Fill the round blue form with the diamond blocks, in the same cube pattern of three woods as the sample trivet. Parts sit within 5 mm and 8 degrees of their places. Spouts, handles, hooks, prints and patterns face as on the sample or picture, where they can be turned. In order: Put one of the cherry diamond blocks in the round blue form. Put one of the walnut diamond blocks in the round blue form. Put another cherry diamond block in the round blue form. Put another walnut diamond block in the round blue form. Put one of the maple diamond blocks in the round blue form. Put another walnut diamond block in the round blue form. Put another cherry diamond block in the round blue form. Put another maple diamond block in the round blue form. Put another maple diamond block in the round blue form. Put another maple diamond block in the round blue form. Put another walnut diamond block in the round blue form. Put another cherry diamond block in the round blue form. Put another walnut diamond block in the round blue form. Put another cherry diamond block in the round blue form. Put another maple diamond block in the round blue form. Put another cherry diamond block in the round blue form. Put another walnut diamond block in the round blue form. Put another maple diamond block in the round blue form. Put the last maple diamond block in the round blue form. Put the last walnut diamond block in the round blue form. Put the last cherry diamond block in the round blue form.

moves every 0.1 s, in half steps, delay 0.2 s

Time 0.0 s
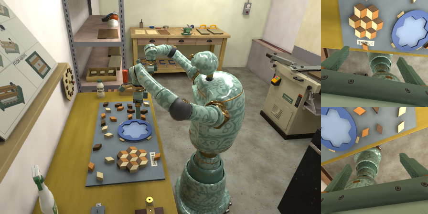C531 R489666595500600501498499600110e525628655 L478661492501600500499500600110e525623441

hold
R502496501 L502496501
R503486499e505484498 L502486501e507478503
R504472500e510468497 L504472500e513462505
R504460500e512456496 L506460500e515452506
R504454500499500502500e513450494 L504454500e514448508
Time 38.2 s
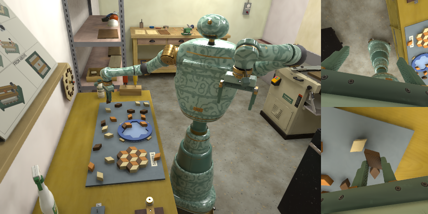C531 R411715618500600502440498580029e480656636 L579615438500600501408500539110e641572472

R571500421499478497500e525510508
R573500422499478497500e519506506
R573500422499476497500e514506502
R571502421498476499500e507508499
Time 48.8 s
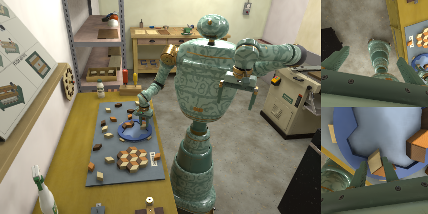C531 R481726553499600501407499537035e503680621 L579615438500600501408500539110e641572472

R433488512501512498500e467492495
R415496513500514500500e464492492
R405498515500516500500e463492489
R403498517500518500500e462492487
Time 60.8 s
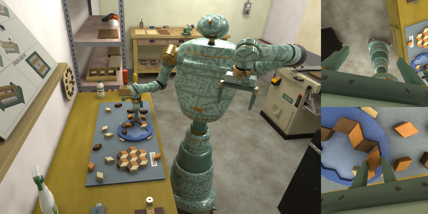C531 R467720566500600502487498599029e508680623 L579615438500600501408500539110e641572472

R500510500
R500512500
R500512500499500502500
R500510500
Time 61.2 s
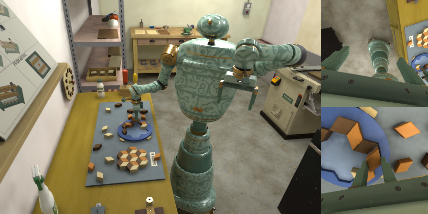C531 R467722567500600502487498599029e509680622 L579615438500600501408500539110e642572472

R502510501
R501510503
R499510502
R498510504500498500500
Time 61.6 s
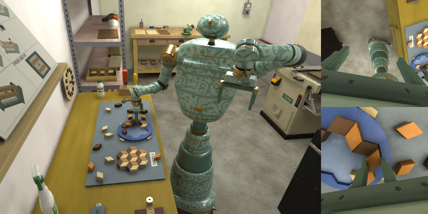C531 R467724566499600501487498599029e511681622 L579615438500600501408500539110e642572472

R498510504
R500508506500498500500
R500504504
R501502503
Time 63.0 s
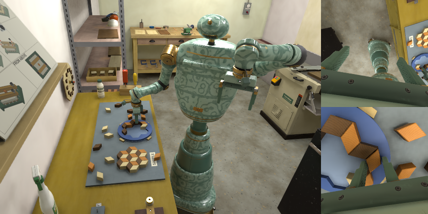C531 R467728567499600502485498599035e512680622 L579615438500600501408500539110e641572472

R481466514500502500500e481496505
R459472527501504498500e475492509
R435484543499506497500e469488511
R419494556500508500500e467486512
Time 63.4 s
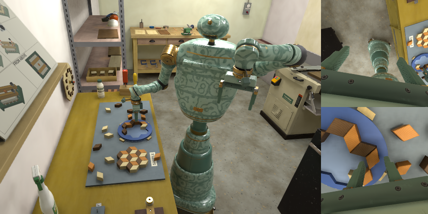C531 R465722569499600502486498599043e509680623 L579615438500600501408500539110e641572472

R412498563500510500500e466486510
R407498564500512500500e462486504
R407498564499510502500e460488499
R407500564501510503500e457488495
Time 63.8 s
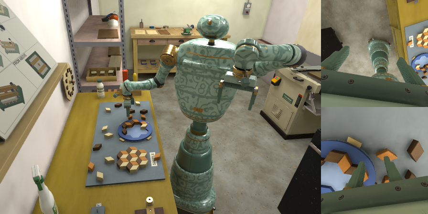C531 R449720580500600502492498600043e502677626 L579615438500600501408500539110e641572472

R407500564501510503500e452486491
R407500564501510503500e448484490
R411506561501510503500e446482485
R417514555501510503500
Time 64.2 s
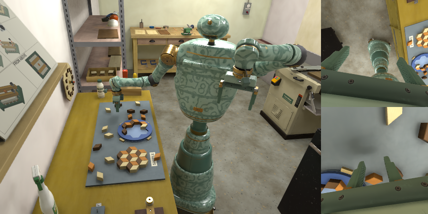C531 R429720593500600502500498600043e492674625 L579615438500600501408500539110e642572472

R434516545502508501500
R457514532502504501500
R478508517501502503500
hold
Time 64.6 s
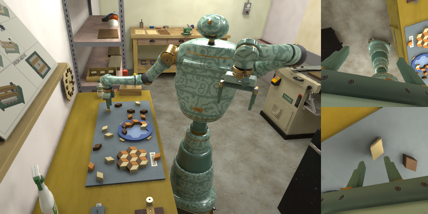C531 R411723605501600502507498600043e481670621 L579615438500600501408500539110e642572472

hold
hold
R502512501
R502522501
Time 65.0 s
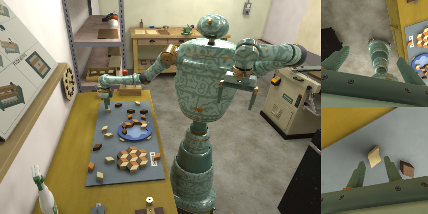C531 R409724607500600502507498600043e479669621 L579615438500600501408500539110e642572472

R503524499
R502518501
R500512500
R500506500500500500480
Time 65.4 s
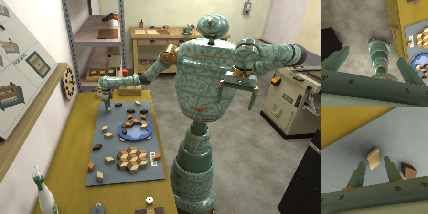C531 R409727607500600502507498600043e480669620 L579615438500600501408500539110e641572472

hold
R499500502
hold
R500500500500500500492
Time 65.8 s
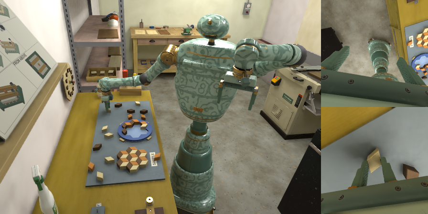C531 R409729607500600502507498600029e479670620 L579615438500600501408500539110e641572472

R500500500
hold
R500496500
R500472500
R503446497500498500500
R519442486500488500500
R537450472500478500500
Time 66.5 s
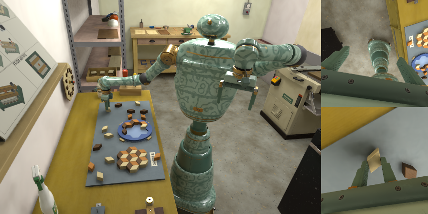C531 R409725607500600502507498600029e479669620 L579615438500600501408500539110e642572472

R557464454499466497500e530510516
R574476439499454497500e537514515
R585488429501446498500e540514514
R591498425499444497500e539512511
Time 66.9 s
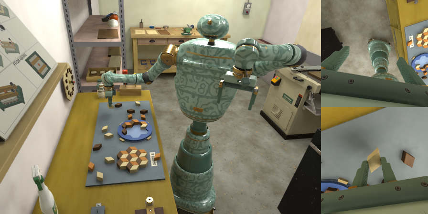C531 R418716600499600502487498599029e484670624 L579615438500600501408500539110e641572472

R591502425499444497500e534510507
R591500425498442499500e528510505
R594500424498442499500e521508502
R594502424499444497500e512508496
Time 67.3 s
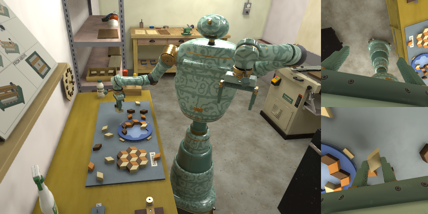C531 R437715584499600502449497586029e492672627 L579615438500600501408500539110e641572472

R591502425501444498500e507510488
R585504429499446497500e502512484
R572508441499456497500e503512482
R556510453498466499500e506514481
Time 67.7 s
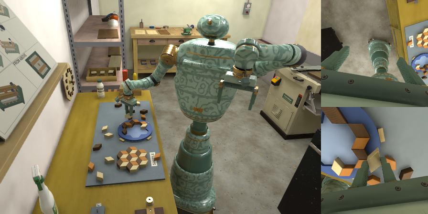C531 R456715568498600502418497557029e495674626 L579615438500600501408500539110e641572472

R536514469498478499500e509512484
R519514484501488498500e509510489
R509510495e507506494
R503504499500498500500
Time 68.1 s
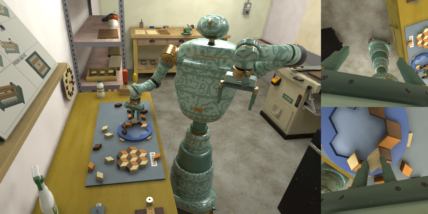C531 R466718559499600501408499538029e497677622 L579615438500600501408500539110e641572472

hold
hold
R499508502
R499518502
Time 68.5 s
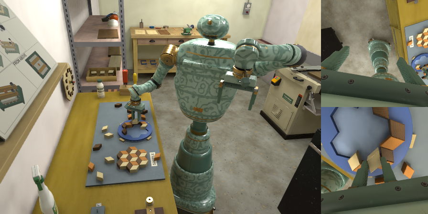C531 R467719559499600501407499537029e497678621 L579615438500600501408500539110e641572472

R499526502
R499528502
R498520506
R498508510
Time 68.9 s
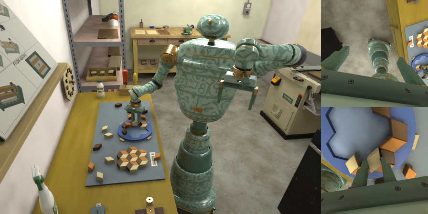C531 R467723559499600502407499537029e500679621 L579615438500600501408500539110e641572472

R500502506
hold
R500502500500502500500
hold
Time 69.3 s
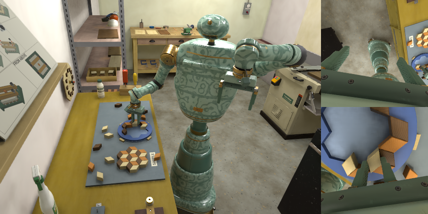C531 R466725560499600501407499537029e501679622 L579615438500600501408500539110e641572472

hold
R502500501500500500510
R502500501500500500506
hold
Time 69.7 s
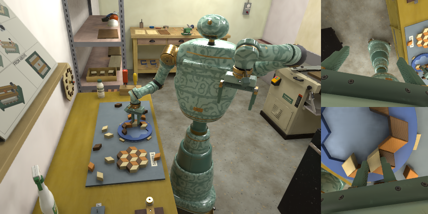C531 R466725560499600501407499537029e502679621 L579615438500600501408500539110e641572472

hold
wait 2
R500484500
R496468498500500500508
R478472495500506500500e478498491
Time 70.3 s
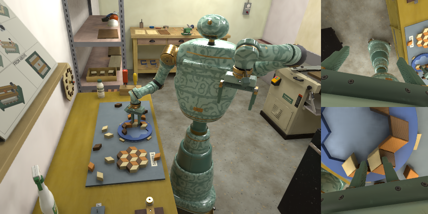C531 R467725560499600501407499537035e502679622 L579615438500600501408500539110e641572472

R456486491500516500500e472502478
R432496486500526500500e460504466
R415498481500532500500e450502458
R405498479500534500500e447498450
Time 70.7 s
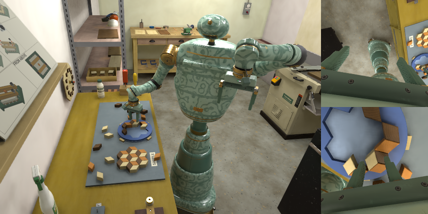C531 R462720559499600501410499543043e497679620 L579615438500600501408500539110e641572472

R401498477500536500500e446496446
R401498477499536502500e448494442
R401500477499536502500e449490440
R403508478499536502500e451486439
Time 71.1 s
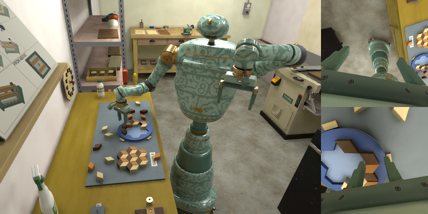C531 R442720554500600502423499564043e485678609 L579615438500600501408500539110e641572472

R411514481501532503500e457484441
R432516486501524503500
R454512490499518502500
R476506495
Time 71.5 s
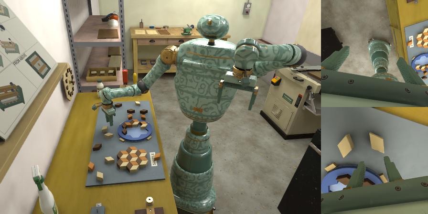C531 R422722550500600502442499582043e475675596 L579615438500600501408500539110e642572472

R492502499
hold
hold
R502510501
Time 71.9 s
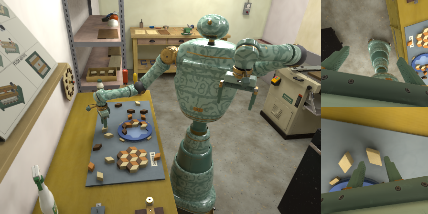C531 R415724548500600502449499586043e471674592 L579615438500600501408500539110e641572472

R504522502
R504524502
R502518501
R500512500
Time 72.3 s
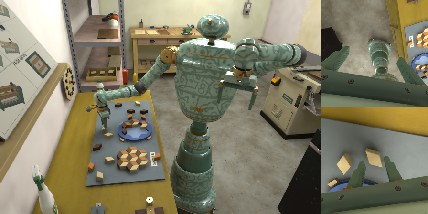C531 R415727548500600502449498586043e472674592 L579615438500600501408500539110e641572472

R500506500500500500480
hold
R498500499
hold
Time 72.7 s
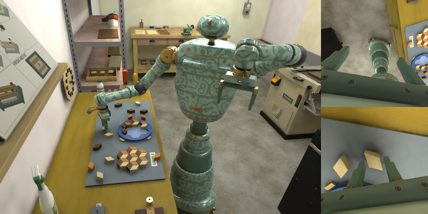C531 R415730548500600502449498586043e472674592 L579615438500600501408500539110e641572472

hold
hold
hold
R502498501500500500492
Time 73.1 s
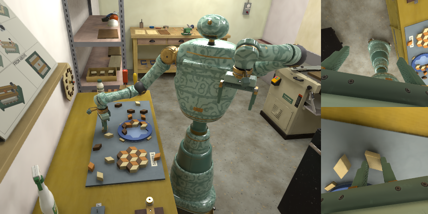C531 R415730548500600502449499586029e472674591 L579615438500600501408500539110e641572472

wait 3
R500472500
R504444502500502500500
R518440503500506500500
R538450502500510500500
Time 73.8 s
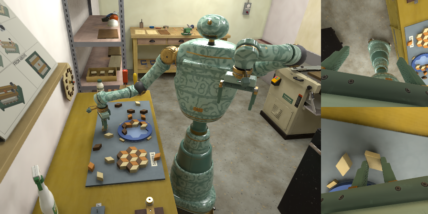C531 R415726548500600501449499586029e472674592 L579615438500600501408500539110e641572472

R561464503500516500500
R578476504501520498500
R587488503501524498500e529508546
R594498503501526498500
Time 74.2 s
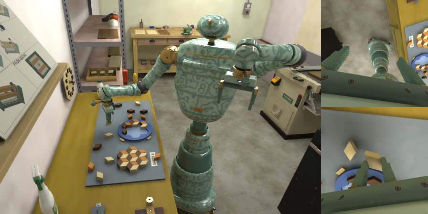C531 R425716549498600501457498590029e475676596 L579615438500600501408500539110e641572472

R594502503501526498500
R589504504499524497500e516494550
R576508503499520497500e511492543
R559512503501516498500e518500525
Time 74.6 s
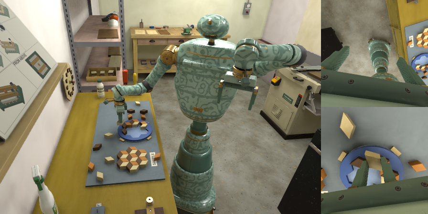C531 R444715549498600501475498597029e482678606 L579615438500600501408500539110e641572472

R536516502501510498500e523508507
R519516501
R508510501501502498500
R502502501500502500500
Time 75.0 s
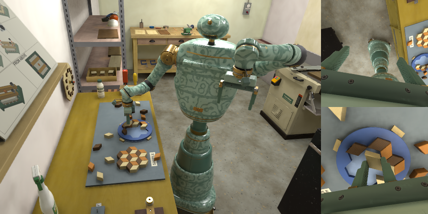C531 R455718549499600501484499599029e486678612 L579615438500600501408500539110e641572472

hold
hold
R500510500
R500520500
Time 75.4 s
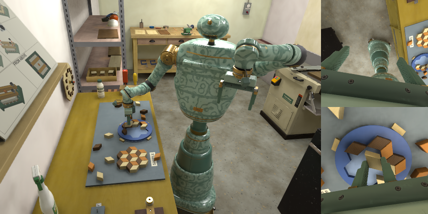C531 R456719549499600501485499599029e487678612 L579615438500600501408500539110e641572472

R500526500
R499526502
R494518504
R491508505
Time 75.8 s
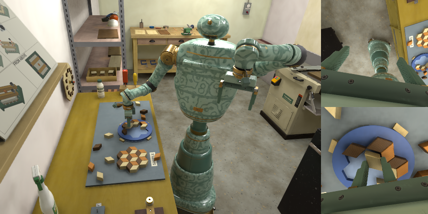C531 R456723549500600501485499599029e489680611 L579615438500600501408500539110e641572472

R493504506
hold
R503500499
R503500499
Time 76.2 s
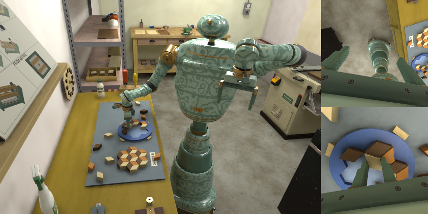C531 R454725550500600501485499599029e490680611 L579615438500600501408500539110e641572472

hold
R500500500500500500510
R500500500500500500506
hold
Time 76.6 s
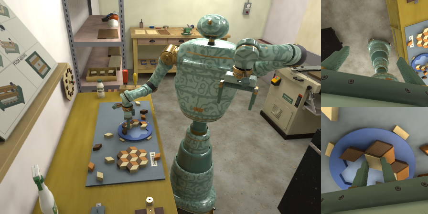C531 R455725550499600501485499599033e491680611 L579615438500600501408500539110e641572472

hold
hold
hold
R502484501
R499468497500502500508e488496497
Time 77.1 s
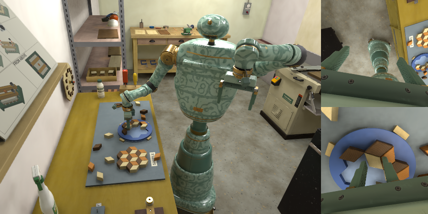C531 R455726550499600501485499599035e491680611 L579615438500600501408500539110e641572472

R479472487500512500500
R457484472500524500500
R434494456500536500500
R417500443500546500500e458498418
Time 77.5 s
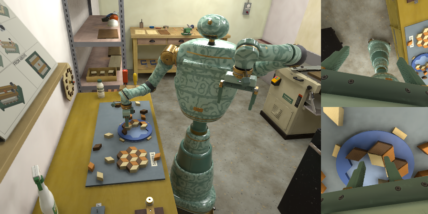C531 R452721548499600501491499600043e488679610 L579615438500600501408500539110e641572472

R413508439500548500500e461496409
R417514443499546502500
R434514456499538502500
R454512469499526502500
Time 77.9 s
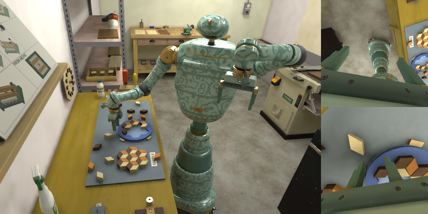C531 R434722536500600502524498597043e479678593 L579616438500600501408500539110e641572472

R476508484499514502500
hold
hold
hold
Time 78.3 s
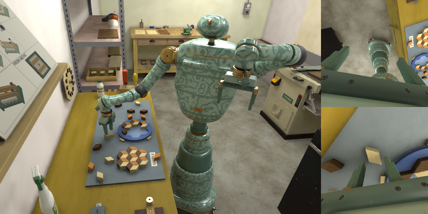C531 R426724530500600502540498592043e474676582 L579615438500600501408500539110e641572472

hold
R502510501
R502522501
R502526501
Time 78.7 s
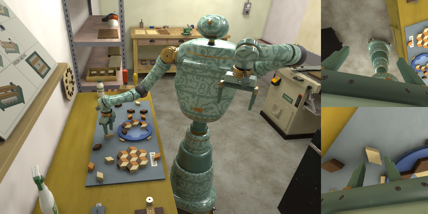C531 R426724530499600502540499592043e474676583 L579615438500600501408500539110e641572472

R502522501
R502512501
R500504500499500502480
hold
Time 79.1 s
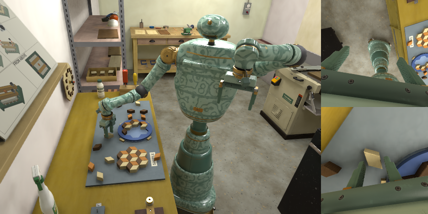C531 R426730530500600502540498592043e475676583 L579615438500600501408500539110e641572472

R499500502
hold
hold
R500500500500500500492
hold
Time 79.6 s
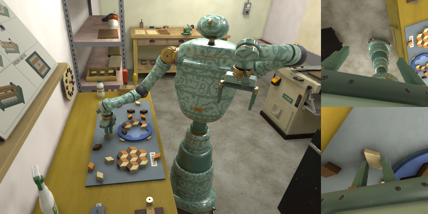C531 R426730530499600502540499592029e475677583 L579615438500600501408500539110e641572472

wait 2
R499472502
R504446502500498500500
R516440504500492500500
R530450506500486500500
R548464509501478498500
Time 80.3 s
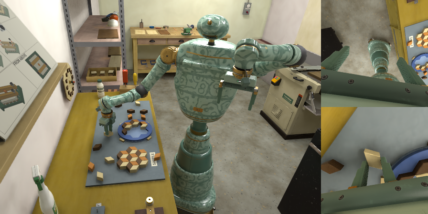C531 R426724531499600501539499592029e474676583 L579615438500600501408500539110e641572472

R563476510501470498500
R571486511501464498500
R575496513501464498500e508500549
R576502514501464498500e508498549
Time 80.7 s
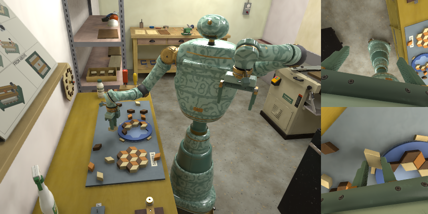C531 R436716532498600501525499597029e477678588 L579615438500600501408500539110e641572472

R575504513501464498500
R561508510500470500500
R547512506500478500500
R531516504501486498500
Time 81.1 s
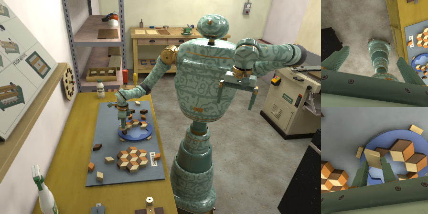C531 R451715535498600501498499600029e480678598 L579615438500600501408500539110e641572472

R516516502501492498500
R506510502
hold
hold
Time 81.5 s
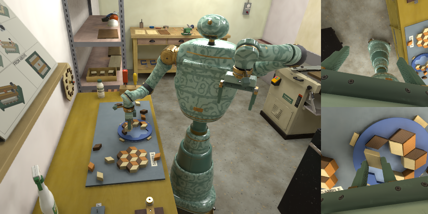C531 R458718536499600501486499599029e484680601 L579615438500600501408500539110e641572472

R500510500
R500520500
R500526500e521512496
R500528500
